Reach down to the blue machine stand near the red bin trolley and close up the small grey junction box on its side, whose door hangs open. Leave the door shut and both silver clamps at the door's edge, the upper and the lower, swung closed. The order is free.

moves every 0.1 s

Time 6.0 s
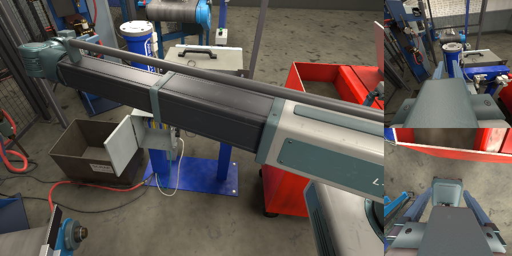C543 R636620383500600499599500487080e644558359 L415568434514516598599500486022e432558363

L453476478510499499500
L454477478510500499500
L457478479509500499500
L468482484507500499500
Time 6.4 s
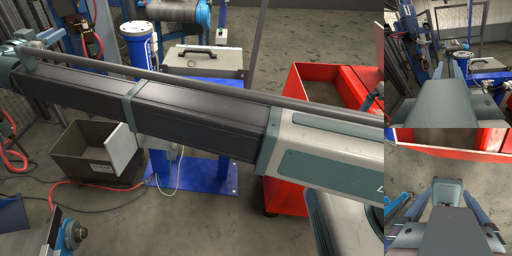C543 R636620383500600499599500487080e644558359 L396560425514503599599500486022e413558354

L481488489505500499500
L492492495
hold
hold
hold
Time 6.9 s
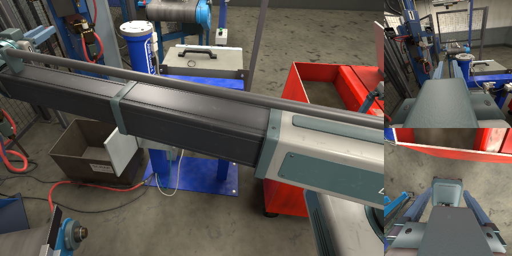C543 R636620383500600499599500487080e644558359 L392558423514500599599500486022e407558352

hold
hold
hold
R502499499 L502497499
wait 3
L501498499
R501501499 L501499499
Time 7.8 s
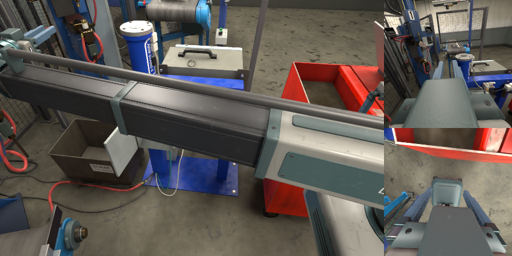C543 R636620383500600499599500487080e644558359 L393558423514500599599500486022e408558352

R501504499 L501502499
R501507499e499508500 L501506499e500508500
R500511500e499511500 L501509499e500511500
R500514500e499515500 L501512499e500515500
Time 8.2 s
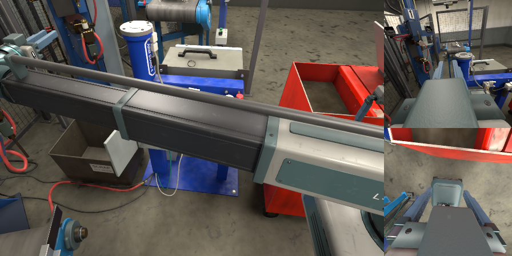C543 R636624383500600499599500487080e644561359 L393562423514500599599500486022e408561352

R501517499e500518500 L501516499e500518500
R501520499e500520499 L501518500e500520500
R501523499e500522500 L501521500e500522500
R501526500e500522500 L501524499e500522500
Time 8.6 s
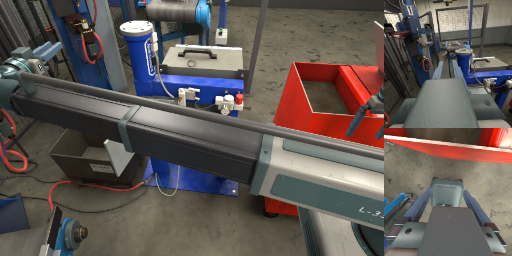C543 R636633383500600499599500487080e644569359 L393571423514500599599500486022e408569352

R501527500e500522500 L501526499e500522500
R501528499e500522500 L501525499e500522500
R501527499e500522499 L501522499e500522500
R501528499e499522500 L501522499e500522500
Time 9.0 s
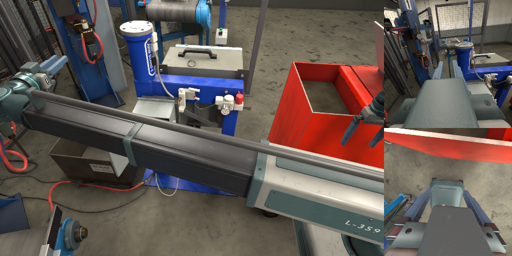C543 R636643383500600499599500487080e644579358 L393582423514501599599500486022e408579352

R500528500e499522500 L501523499e500522500
R500528500e499522500 L501523500e500522500
R501528499e500522500 L501522500e500522500
R501528499e500522499 L501522499e500522500
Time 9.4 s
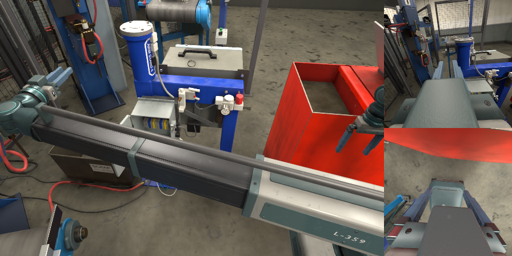C543 R636653383500600499599500487080e644589359 L393592423514501599599500486022e408589352

R501528499e500522500 L501522499e500522500
R501528500e500522500 L501522499e500522500
R501528500e500522500 L501523499e500522500
R500529500e500522500 L501523499e500522500
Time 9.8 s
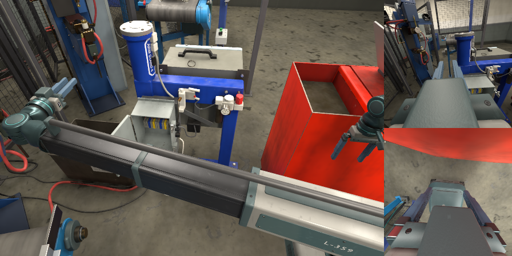C543 R636663383500600499599500487080e644599359 L393602423514502599599500486022e408599352

R500527499e499522500 L501522499e500522500
R501528499e500522499 L501521500e500522500
R501528499e500522500 L501522500e500522500
R501528500e500522500 L501523500e500522500
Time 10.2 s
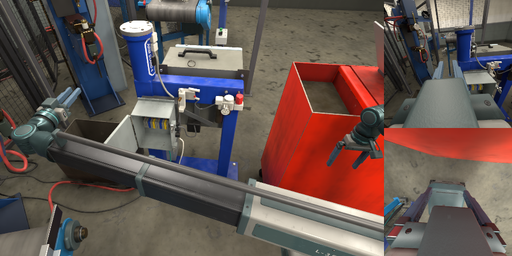C543 R636673383500600499599500487080e644609358 L393612423514501599599500486022e408609352

R500529500e500522500 L501523499e500522500
R501529500e500522500 L501523499e500522500
R501527499e500522499 L501521499e500522500
R501529499e500522499 L501522499e499522500
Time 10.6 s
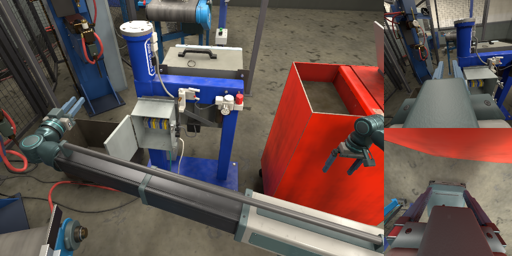C543 R636683383500600499599500487080e644619359 L393622423514501599599500486022e408619352

R500528499e500522500 L501523499e499522500
R500528500e500522500 L500522499e499522500
R501529500e500522500 L500522500e499522500
R501528500e500522500 L501522500e500522500
